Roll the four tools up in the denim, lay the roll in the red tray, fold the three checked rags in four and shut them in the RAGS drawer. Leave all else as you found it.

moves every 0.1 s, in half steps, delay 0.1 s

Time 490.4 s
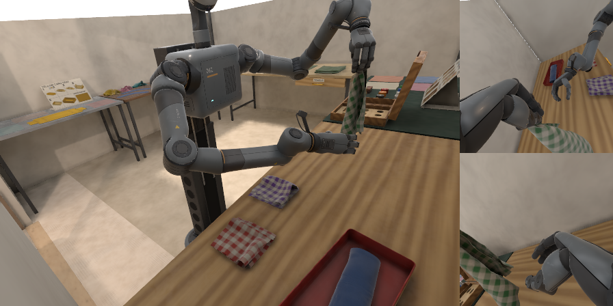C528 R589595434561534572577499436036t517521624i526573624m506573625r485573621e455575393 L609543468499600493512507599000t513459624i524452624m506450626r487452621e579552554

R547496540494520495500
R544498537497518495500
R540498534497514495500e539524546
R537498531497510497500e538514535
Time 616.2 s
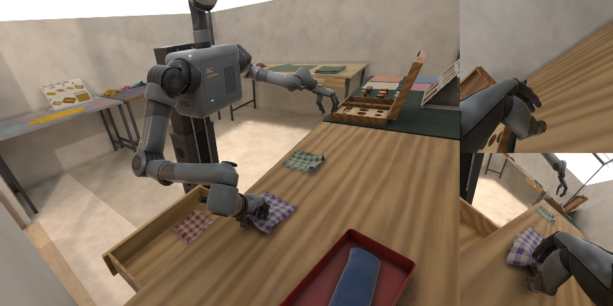C528 R501638389508599510563487577041t517518623i526576624m506576624r485576621e418594420 L615604536518598490413521545028t517475624i526431625m506431625r485431621e516555609

R515506510492502506500
R509508508
R505510504497500503500
R502514501
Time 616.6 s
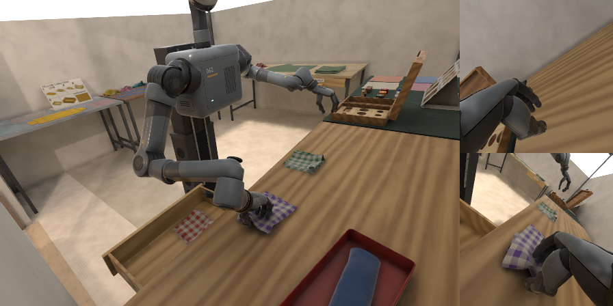C528 R504639391504600506564493576043t517517623i526576624m506576624r485577621e419594420 L615604536518598490413521545028t517475624i526431625m506431625r485431621e516555609

R500514500
R499514502
R500512500
hold
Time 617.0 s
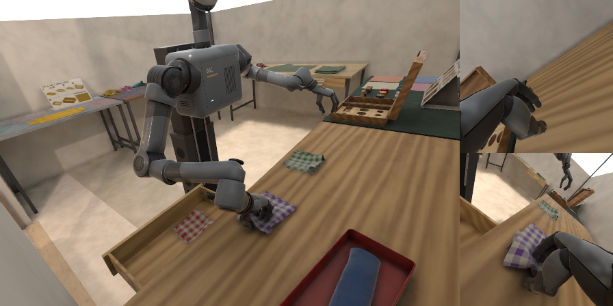C528 R504641391504600505564494576043t517517623i526576624m506576624r485577621e419594420 L615604536518598490413521545028t517475624i526431625m506431625r485431621e516555609

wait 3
R499510502t500503500i500498500m500498500r500497500
R500510503t500508500i499492500m500492500r501492500
R502510504t500506500i499495500m500495500r500495500
R503510505501500498500i500499500m500501500r500496500
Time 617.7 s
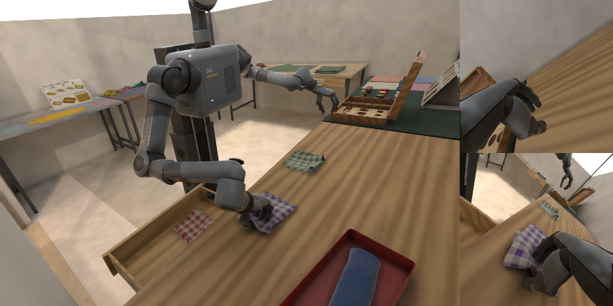C528 R504641391503600504564495576040t517517623i526574624m506574624r485573621e419594420 L615604537518598490413521545028t517475624i526431625m506431625r485431621e516555609

R505510507t501511499i500498500m500500499r500497500
R505510507t501512498i500497499
R505510507m500498500
R505508507t501507499i500497500m500498501r500498500
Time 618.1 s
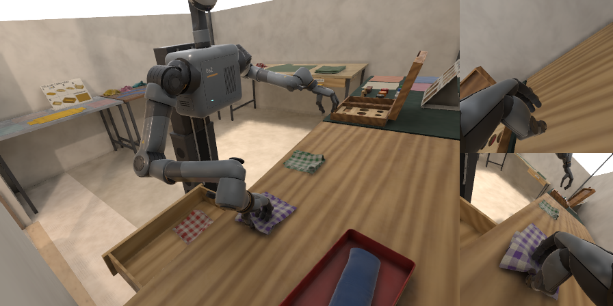C528 R504641392503600504564495576030t517524623i526569624m506571624r486568621e419595420 L615604536518598490413521545028t517475624i526431625m506431625r485431621e516555609

Rm500498500r500498500
R502506504t500503500m500498500r500498500
Rt500504500i500498500m500498500r500497500
hold
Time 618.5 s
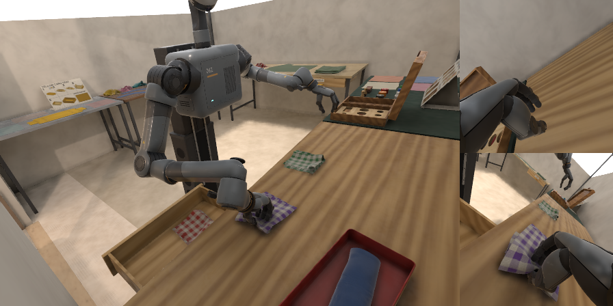C528 R505641393504600505564494576021t518530622i525565624m506568623r486566621e419595421 L615604536518598490413521545028t517475624i526431625m506431625r485431621e516555609

Rt500504499i500498500m500498500r500497500
Rt500504499i500498500m500497500
Rr500498500
Ri500498500
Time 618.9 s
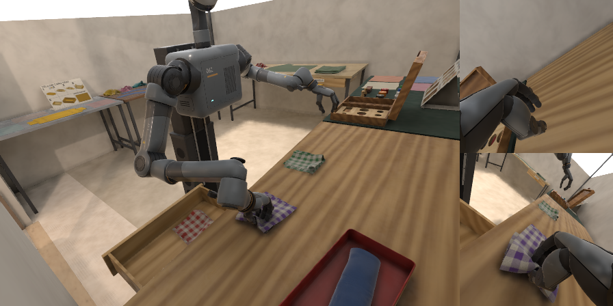C528 R506641393504600505564493576015t517533622i525564624m506566624r486563621e419595421 L615604537518598490413521545028t517475624i526431625m506431625r485431621e515555609

Rt500503500m500498500r500498500
Ri500498500
Rm500498500
Rt500501500r500498500
Rt500504499i500496499m500497500
Rt501513496i499492498m500495499
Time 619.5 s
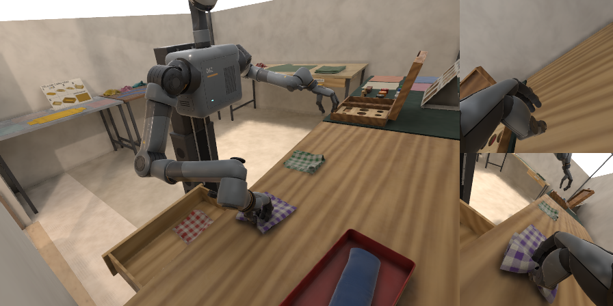C528 R506641394504600505564493576012t517535622i525563624m506564624r486560621e419595421 L615604537518598490413521545028t517475624i526431625m506431625r485431621e515555609

R498508499t502520492i499488496m500493498r500499500
R500508500t502518493i499489496m500494498r500499500
Ri499489496m500495498r500498500
R502508501499500502500
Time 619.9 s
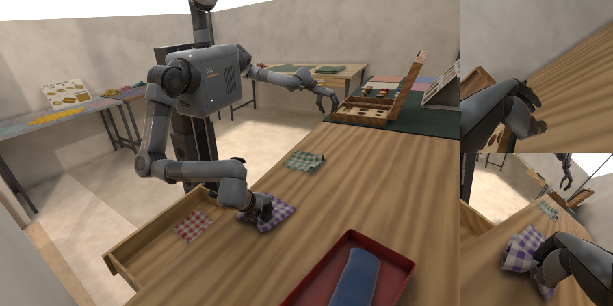C528 R506641393504600505564493576003t517540621i525560623m506560623r486558621e419595421 L615604537518598490413521545028t517475624i526431625m506431625r485431621e516555609

Rt503516493i499488496m500494498
R500508503r500499500
R502508504
Rt503517493
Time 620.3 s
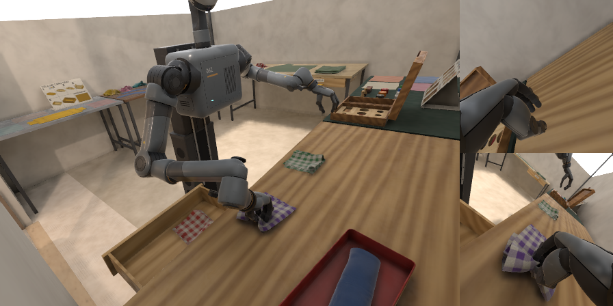C528 R506641394504600504564494576003t517540621i525559623m506560623r487557621e420595421 L615604536518598490413521545028t517475624i526431625m506431625r485431621e516555609

R500508503r500499500
hold
Ri499488496m500494498
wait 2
R499504502m500493498r500499500
R499500502499500502500t503518493
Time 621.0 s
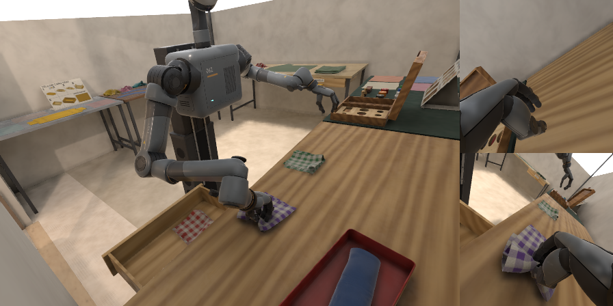C528 R507641394504600504564494576002t516540621i525559624m506560623r487556621e420595421 L615604536518598490413521545028t517475624i526431625m506431625r485431621e516555609

R499494502e502502504
R499486502499500502500i499487496r500499500
R500480503i499487495
R502476501499500502500t503518492m500492497r500499500
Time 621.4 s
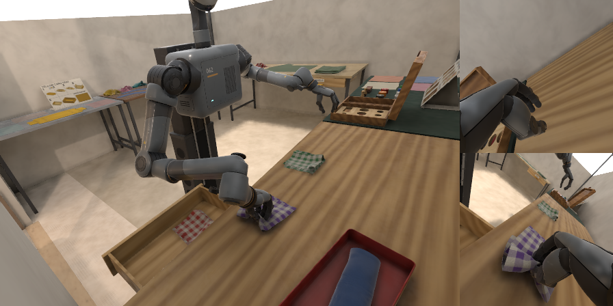C528 R506638394503600503565495576002t516541621i525558624m506560624r487555621e420595421 L615604536518598490413521545028t517475624i526431625m506431625r485431621e515555609

R502472501i499487495
R502468501499500502500
R502462504
R503458505499498502500t503519492r500499500
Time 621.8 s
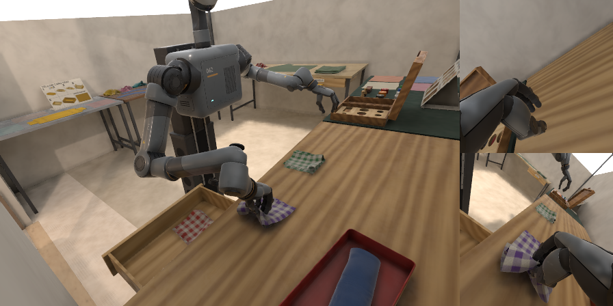C528 R507631395502600502565497576002t516541621i525558624m506559624r487554621e420595420 L615604536518598490413521545028t517475624i526431625m506431625r485431621e515555609

R503454505
R503452505499498502500
R503450505497498503500i499486495m500492497
R502452504e502488476
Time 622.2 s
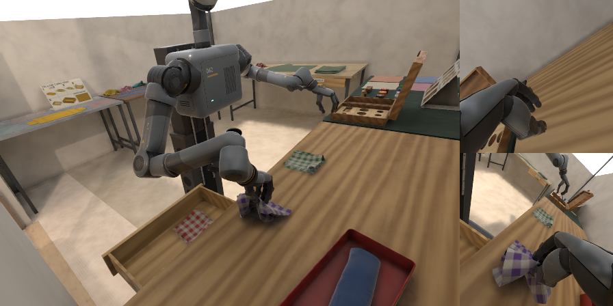C528 R507622396501600501564498577002t516541621i525558624m506559624r487553621e420593417 L615604536518598490413521545028t517475624i526431625m506431625r485431621e516555609

R499454502499500502500e492478469
R497456500499500502500t503520492m500491497e490478471
R491456498499500502500e489474470
R487458494499500502500i499486494r500499500e482470469
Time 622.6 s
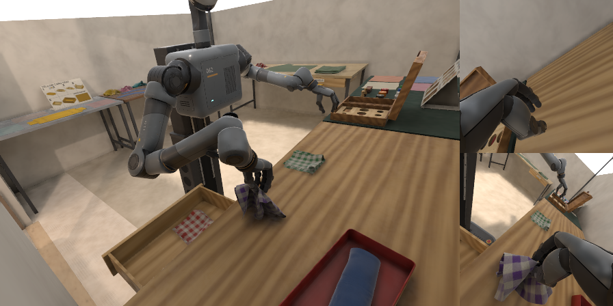C528 R507610396500600499563501577002t516540622i524558624m506559625r487553621e419590412 L615604536518598490413521545028t517475624i526431625m506431625r485431621e516555609

R482460490497500503500t503521491i499485494m500491496e482470475
R478462489r500499500e481470476
R479468490499500502500e480472480
R485478493e483476483
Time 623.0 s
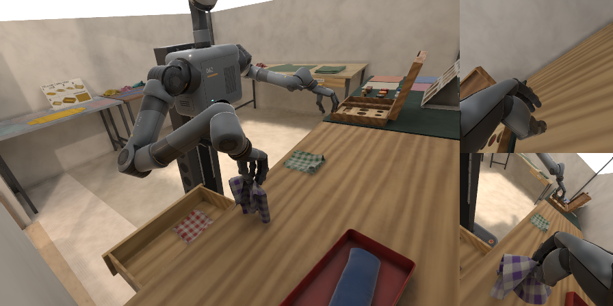C528 R503601394498600498563503577002t516540622i524558624m506559625r487552621e415583406 L615604536518598490413521545028t517475624i526431625m506431625r485431621e516555609

R493490496
hold
hold
hold
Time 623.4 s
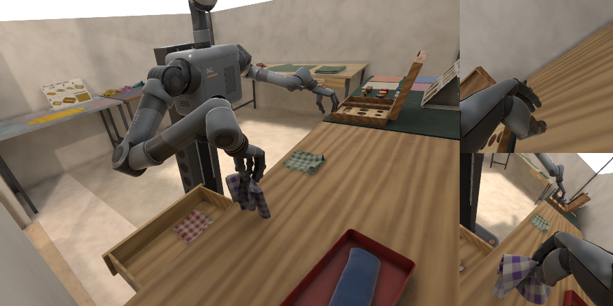C528 R502599393498600498563503577002t516540622i524558624m506559625r487552621e413580404 L615604536518598490413521545028t517475624i526431625m506431625r485431621e516555609

hold
hold
hold
hold
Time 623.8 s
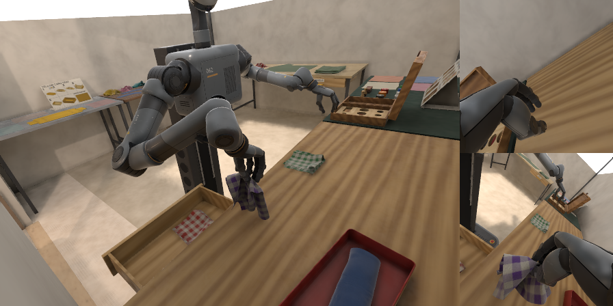C528 R502599393498600498563503577002t516540622i524558624m506559625r487552621e413580404 L615604536518598490413521545028t517475624i526431625m506431625r485431621e516555609

hold
hold
hold
hold
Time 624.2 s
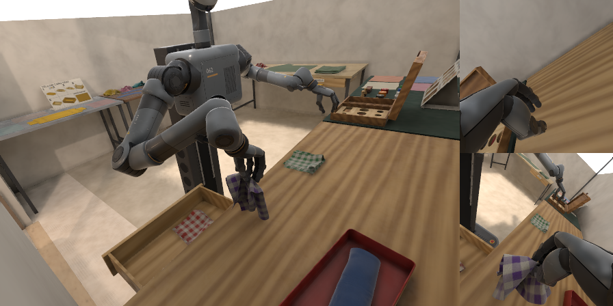C528 R502599393498600498563503577002t516540622i524558624m506559625r487552621e413580404 L615604536518598490413521545028t517475624i526431625m506431625r485431621e516555609

hold
hold
hold
hold
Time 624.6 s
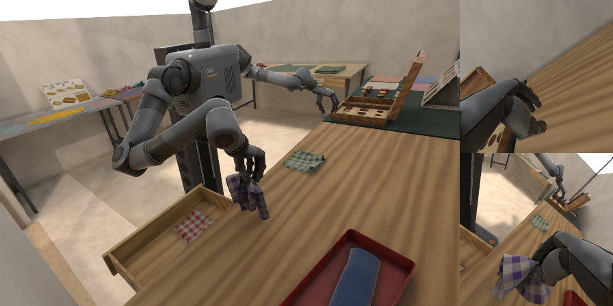C528 R502599393498600498563503577002t516540622i524558624m506559625r487552621e413580404 L615604536518598490413521545028t517475624i526431625m506431625r485431621e516555609

hold
hold
hold
hold
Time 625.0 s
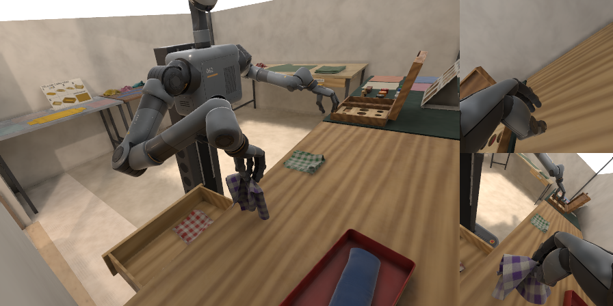C528 R502599393498600498563503577002t516540622i524558624m506559625r487552621e413580404 L615604536518598490413521545028t517475624i526431625m506431625r485431621e516555609

hold
hold
R482502490499500502500
R460502482497500503500
R438502474495500503500e450474510
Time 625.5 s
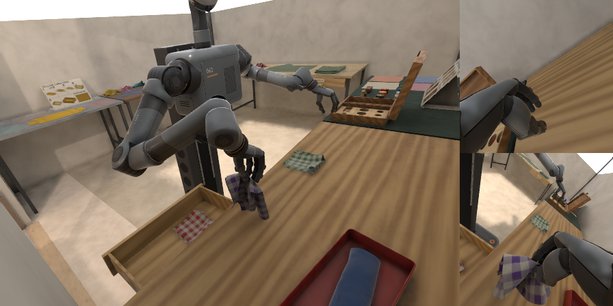C528 R500599392497600497563504577002t516540622i524558624m506559625r487552621e412580404 L615604536518598490413521545028t517475624i526431625m506431625r485431621e515555609

R422504468495500503500e434458510
R416504469496500505500
R416504469496500505500e442466522
R421504470495498506500e442458522
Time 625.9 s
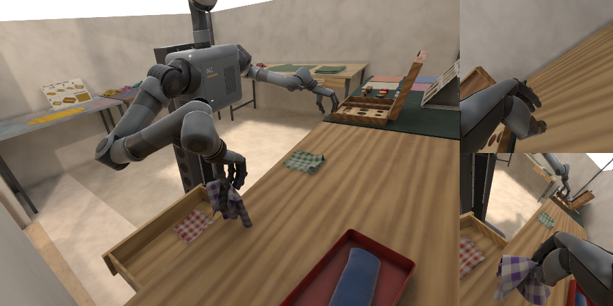C528 R485599386495600494563508577002t516540622i524558624m506559625r487552621e400574407 L615604536518598490413521545028t517475624i526431625m506431625r485431621e516555609

R422504471495498506500e450466526
R423504474496500505500e457474529
R421506475496500505500e454466529
R424506478496500505500e458464528
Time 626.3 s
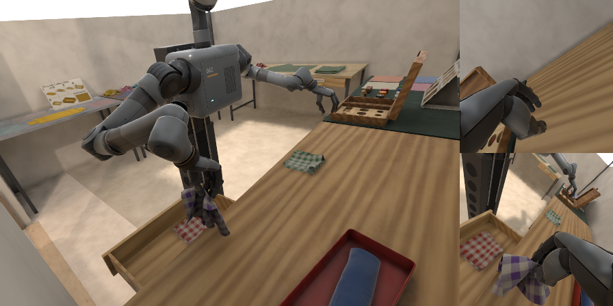C528 R467600380492599491563512577002t516540622i524558624m506559625r487552621e389567413 L615604536518598490413521545028t517475624i526431625m506431625r485431621e516555609

R426506479496500505500e466478531
R425508481496500505500e466470531
R422510484495500506500e466468534
R419512484495500506500e471480538
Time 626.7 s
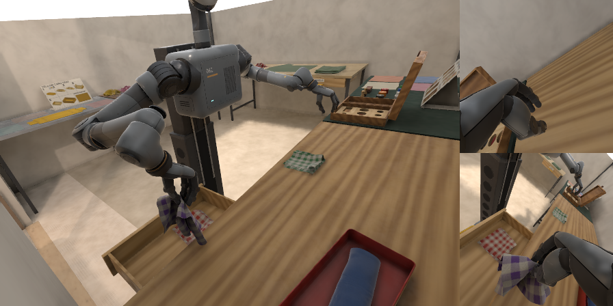C528 R451601375490599488562516577002t516540622i524558624m506559625r487552621e381560420 L615604536518598490413521545028t517475624i526431625m506431625r485431621e515555609

R418514486496500505500e476492540
R418516489496500505500
R421520488495500503500
R427522491496500505500
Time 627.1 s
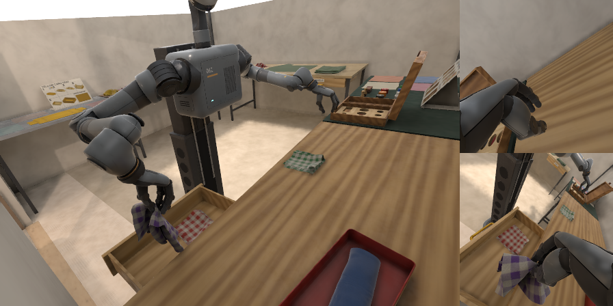C528 R433603372487598485562520576002t516540622i524558624m506559625r487552621e375557429 L615604536518598490413521545028t517475624i526431625m506431625r485431621e516555609

R433524493496500505500
R444524495
R456526497497500503500
R469528497
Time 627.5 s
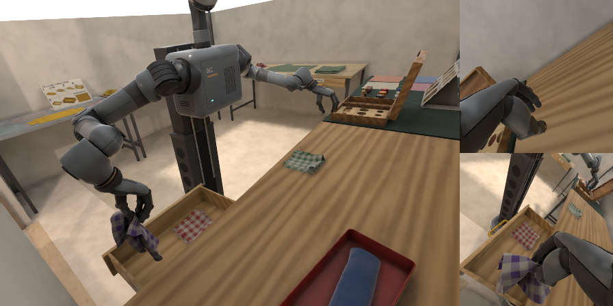C528 R418608371485597482562523575002t516540622i524558624m506559625r487552621e373557436 L615604536518598490413521545028t517475624i526431625m506431625r485431621e516555609

R477532499
R482536500
R483540499
R484544500
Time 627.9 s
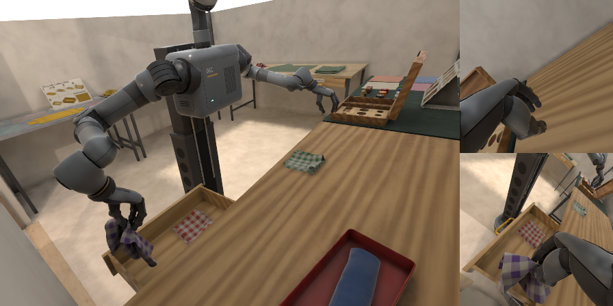C528 R412614370485597482561524575002t516540622i524558624m506559625r487552621e373558438 L615604536518598490413521545028t517475624i526431625m506431625r485431621e516555609

R486548501e506520508
R492552501e509524508
R494554500
R496546499
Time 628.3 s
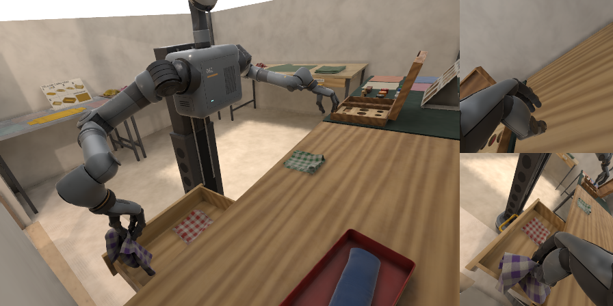C528 R409624370485597482561524575002t516540622i524558624m506559625r487552621e374562439 L615604536518598490413521545028t517475624i526431625m506431625r485431621e516555609

R500534500
R500518500
hold
hold
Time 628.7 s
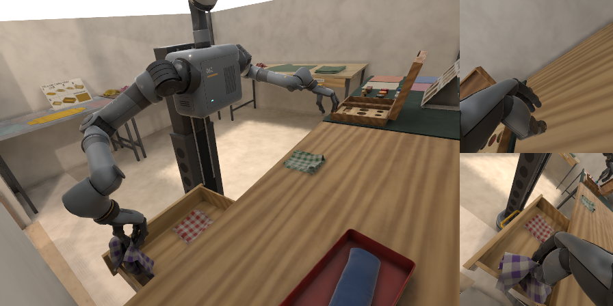C528 R409632370484597482561524575002t516540622i524558624m506559625r487552621e375564439 L615604536518598490413521545028t517475624i526431625m506431625r485431621e516555609

hold
hold
hold
R502500501
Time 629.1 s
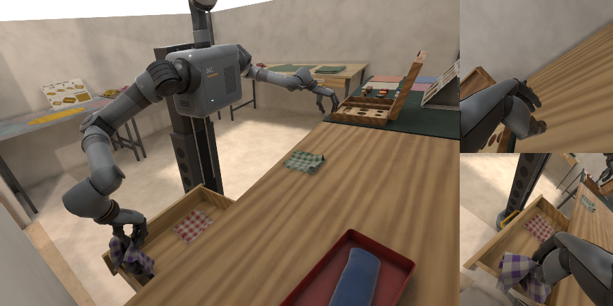C528 R409632370484597481561524575002t516540622i524558624m506559625r487552621e375564439 L615604536518598490413521545028t517475624i526431625m506431625r485431621e516555609

hold
hold
hold
hold
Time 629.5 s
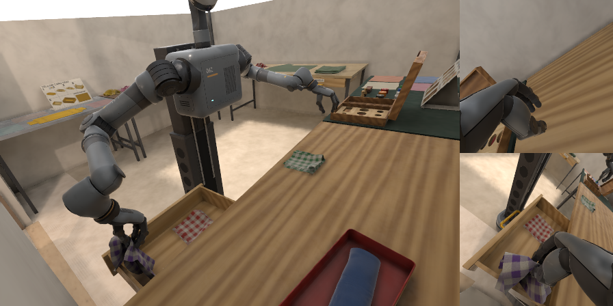C528 R409631370484597481561524575002t516540622i524558624m506559625r487552621e375564439 L615604536518598490413521545028t517475624i526431625m506431625r485431621e516555609

hold
hold
hold
hold
R500512500
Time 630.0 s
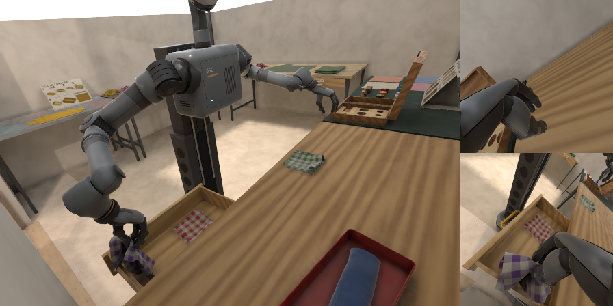C528 R409631370484597481561524575002t516540622i524558624m506559625r487552621e375564439 L615604536518598490413521545028t517475624i526431625m506431625r485431621e516555609

R502524501
R503534505
R505538510
R510534513
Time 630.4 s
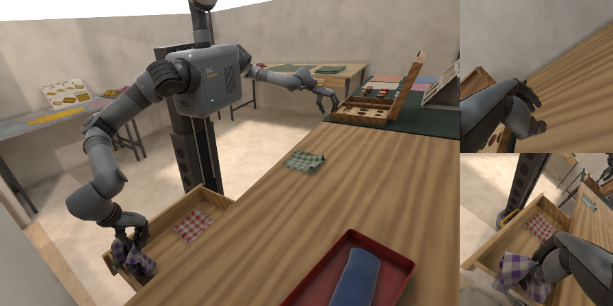C528 R409635371484597482561524575002t516540622i524558624m506559625r487552621e376565439 L615604536518598490413521545028t517475624i526431625m506431625r485431621e516555609

R516526519
R523520525497500500500
R525518532
R525516532499500502500
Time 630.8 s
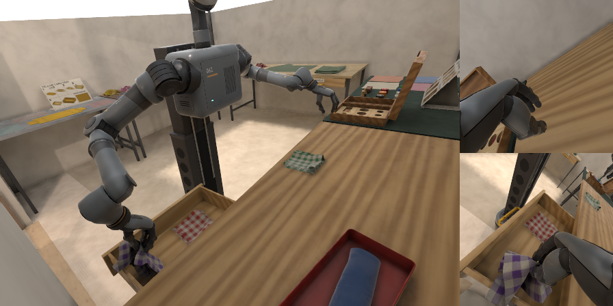C528 R412641374484597481561524575002t516540622i524558624m506559625r487552621e376567441 L615604536518598490413521545028t517475624i526431625m506431625r485431621e516555609

R524518533499500502500
R524518531496500502500
R525520529
R525520529499500502500
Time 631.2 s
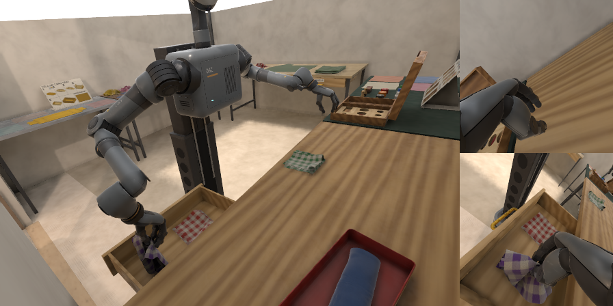C528 R417644381483596480561526575002t516540622i524558624m506559625r487552621e376568446 L615604536518598490413521545028t517475624i526431625m506431625r485431621e516555609

R524520531497500503500
R524520531497500503500
R525520529496500502500
R524520528496500502500
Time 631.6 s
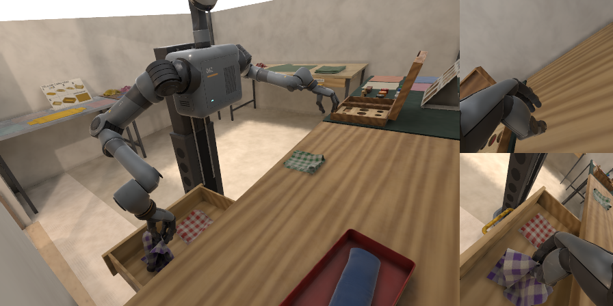C528 R423648387481596478560529574002t516540622i524557624m506559625r487552621e376569449 L615604536518598490413521545028t517475624i526431625m506431625r485431621e516555609

R524522528495500503500
R522524529496500505500m500491496
R522524529496500505500
R524524528493500505500
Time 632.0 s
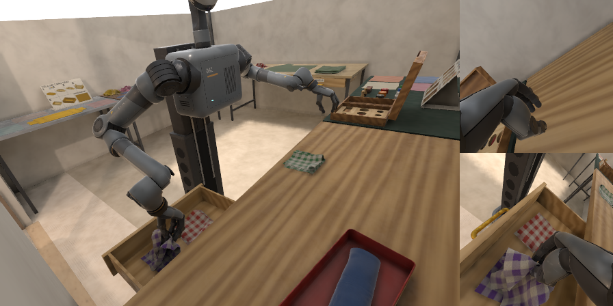C528 R428653394479594474559533573002t516540622i524557624m506559625r487552621e377570452 L615604536518598490413521545028t517475624i526431625m506431625r485431621e516555609

R524524528493500505500
R524524528493500505500
R524524528493500505500
R522526527
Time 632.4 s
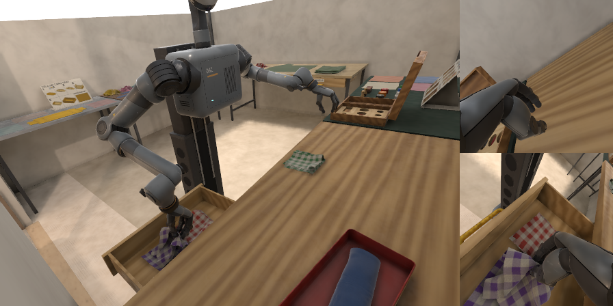C528 R433658400475592470558539571002t516540622i524557624m506559625r487552621e378572454 L615604536518598490413521545028t517475624i526431625m506431625r485431621e516555609

R519528524497500500500
R513526519500500500500e511514512
R508520512501500498500
R505512504
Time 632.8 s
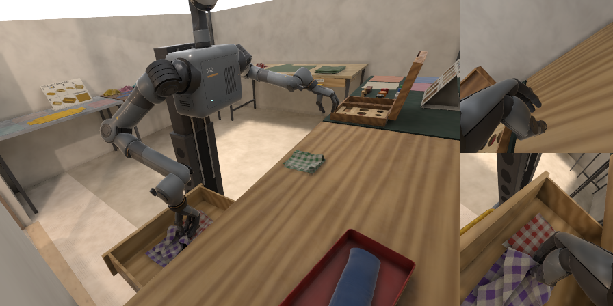C528 R437663405474591468557541571002t516540622i524557624m506559625r487552621e380575456 L615604536518598490413521545028t517475624i526431625m506431625r485431621e516555609

R502506501
hold
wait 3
Rt503517493i499489496m500494497r500502500
R502500501t502501498i500501499m500504499r499510501
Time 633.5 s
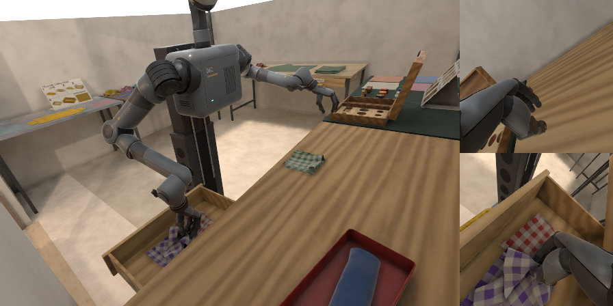C528 R438664406474591468558541571002t516540622i524557624m506559625r487552621e381576456 L615604536518598490413521545028t517475624i526431625m506431625r485431621e515555609

R503498503503500500500t501484501i501514500m500513500r498521501
R502498504t500479501i502517500m500515500r499516500
R502498504t500479501i501516500m500512500r499509499
R503498505501500498500t500490501i501507501r499506499
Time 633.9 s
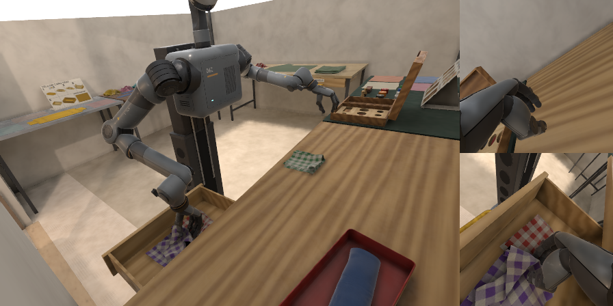C528 R438664406474592470558540571025t517528623i525568624m506570625r485569622e381576456 L615604536518598490413521545028t517475624i526431625m506431625r485431621e515555609

R505498504i500502500m500502500
R503498503
R503498505i500499500
R503498505501500498500
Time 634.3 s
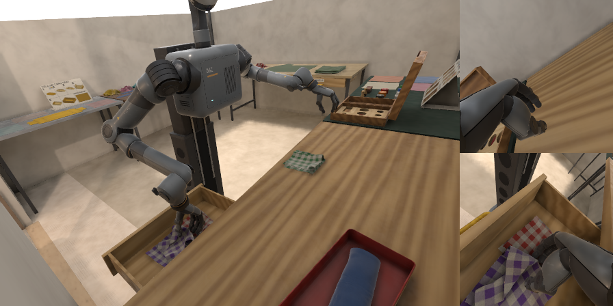C528 R439663407475592470558539571041t517518624i526575624m506575624r485575621e381575457 L615604536518598490413521545028t517475624i526431625m506431625r485431621e515555609

R502498504
R502498504
R502498504501500498500
hold
